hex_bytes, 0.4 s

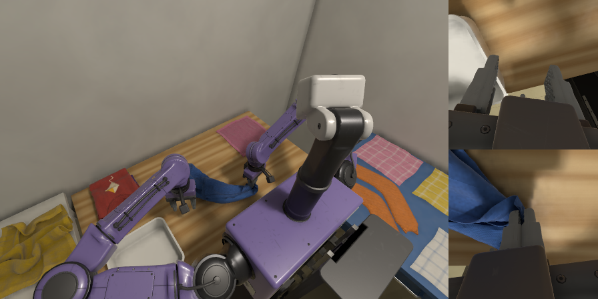R 134 813 548, 0 100 0, 68 0 73, 4. L -135 699 377, 0 100 0, 99 0 13, 56. Base. Camera 865, 1 73 68, 100 -1 0

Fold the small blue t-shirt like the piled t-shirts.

801804801800800800F9999898094780E80A643725800800800
